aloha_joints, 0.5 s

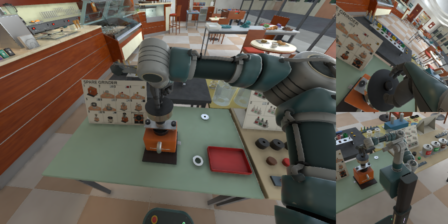R joints 106 19 -84 111 71 -95 90, 482 78 338, 0 0 -100, 100 1 0, 50, tips 15 14 124, 24 79 125, 7 79 125, -10 40 66, -22 39 60. Torso joints 693. Base. Head 6 46. Camera 134 6 636, 69 7 -72, 10 -99 0
[1.845, 0.328, -1.475, 1.936, 1.233, -1.663, 1.567, 0.52, 0.015, 0.014, 0.124, 0.024, 0.079, 0.125, 0.007, 0.079, 0.125, -0.010, 0.040, 0.066, -0.022, 0.039, 0.060, 0.693, 0.000, 0.000, 0.000, 0.100, 0.801]

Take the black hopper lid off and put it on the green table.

[1.832, 0.327, -1.484, 1.945, 1.219, -1.658, 1.578, 0.52, 0.015, 0.014, 0.124, 0.024, 0.078, 0.125, 0.007, 0.079, 0.125, -0.010, 0.040, 0.066, -0.021, 0.039, 0.060, 0.693, 0.000, 0.000, 0.000, 0.100, 0.801]
